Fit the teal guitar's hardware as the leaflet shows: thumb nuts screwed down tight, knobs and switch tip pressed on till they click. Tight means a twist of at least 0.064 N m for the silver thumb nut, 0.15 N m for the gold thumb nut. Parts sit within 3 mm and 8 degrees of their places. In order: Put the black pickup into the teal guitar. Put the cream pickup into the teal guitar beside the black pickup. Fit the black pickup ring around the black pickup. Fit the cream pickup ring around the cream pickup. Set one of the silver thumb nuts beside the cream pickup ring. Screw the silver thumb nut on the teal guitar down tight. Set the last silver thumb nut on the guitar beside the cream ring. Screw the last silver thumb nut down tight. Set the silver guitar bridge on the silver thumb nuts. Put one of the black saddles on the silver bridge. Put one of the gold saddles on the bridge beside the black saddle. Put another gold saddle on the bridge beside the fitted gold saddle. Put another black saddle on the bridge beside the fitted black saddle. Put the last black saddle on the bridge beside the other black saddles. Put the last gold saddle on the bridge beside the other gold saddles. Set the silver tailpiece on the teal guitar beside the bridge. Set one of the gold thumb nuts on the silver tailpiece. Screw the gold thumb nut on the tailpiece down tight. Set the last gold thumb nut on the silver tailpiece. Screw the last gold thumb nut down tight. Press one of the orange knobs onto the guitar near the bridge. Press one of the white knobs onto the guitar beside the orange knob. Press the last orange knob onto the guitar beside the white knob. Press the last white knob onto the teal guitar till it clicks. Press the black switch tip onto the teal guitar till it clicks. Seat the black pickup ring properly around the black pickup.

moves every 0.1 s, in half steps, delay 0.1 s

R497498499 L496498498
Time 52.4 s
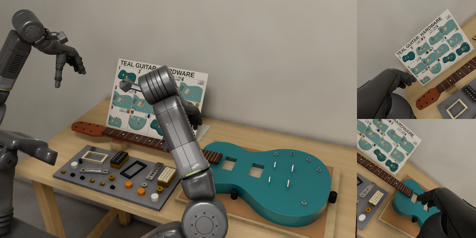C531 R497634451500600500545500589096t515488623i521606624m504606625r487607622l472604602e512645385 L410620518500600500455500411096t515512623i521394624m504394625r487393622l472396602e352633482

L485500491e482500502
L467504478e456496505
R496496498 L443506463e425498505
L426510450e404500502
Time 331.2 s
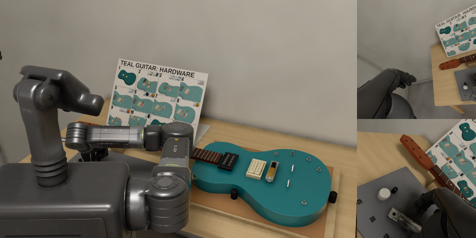C531 R421699503501600500512500599033t515523624i524570625m506571625r490540566l479539560e497653472 L369592478501600501500501400096t515512623i521394624m504394625r487393622l472396602e321601431

R501500497
R501504497498500501500
R501510497
R502514499
R502516499
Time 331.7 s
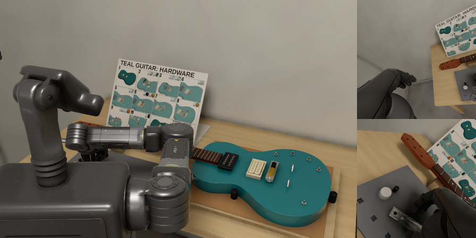C531 R421701503500600499512501599033t515523624i524570625m506571625r490540566l479539560e497654472 L369592478501600501500501400096t515512623i521394624m504394625r487393622l472396602e321601431

R502512499
R501506497
hold
hold
Rt500506500i500495500m500495500
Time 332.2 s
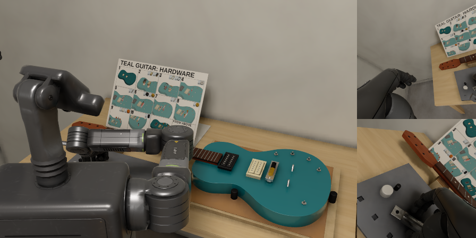C531 R421703503500600499512501599032t515523624i524571625m506571625r490540566l479539560e497656472 L369592478501600501500501400096t515512623i521394624m504394625r487393622l472396602e321601431

R502500499t500511500i500489500m500489500
Rt500512500i500488500m500488500
Rt500504499i500499499m500499499
R504498498t501509497i499498499m500498498r500500498l500500498
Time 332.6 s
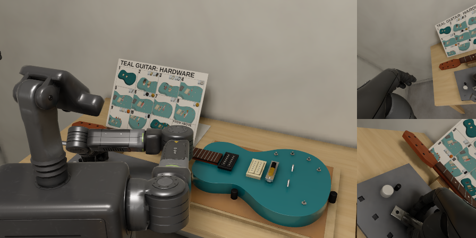C531 R421703503500600499511501599017t515530625i524562626m506562626r490540566l479539560e497655472 L369592478501600501500501400096t515512623i521394624m504394625r487393622l472396602e321601431

R504494498t502514495i499496498m499496497r500500497l500500497
R502486499i499494498m499494498
R502480499t501512497i499493498m500493498r500500497l501500497
R501476497t501511497r500500497
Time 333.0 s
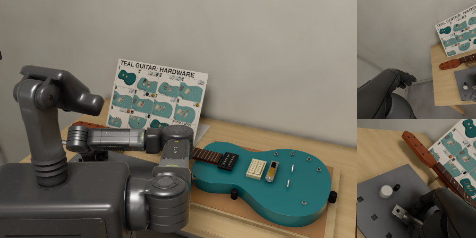C531 R421702503500600499512501599015t515533624i524563625m506563625r490540564l479539557e497655472 L369592478501600501500501400096t515512623i521394624m504394625r487393622l472396602e321601431

R501472497l501500498
R502476499r500500497l500500498
R502486499
Rr499500497l500500498
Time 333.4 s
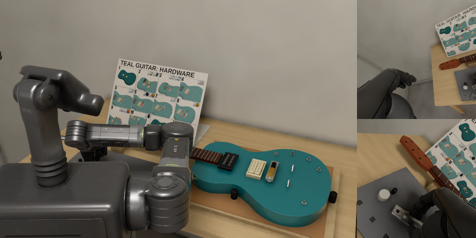C531 R421698503500600499511501599015t515532624i524562625m507562625r491540560l479539554e497653472 L369592478501600501500501400096t515512623i521394624m504394625r487393622l472396602e321601431

hold
hold
R503474496t500512496r500501499l500501499e499482503
R505448497e500468504
R516424497501494502500e515456504
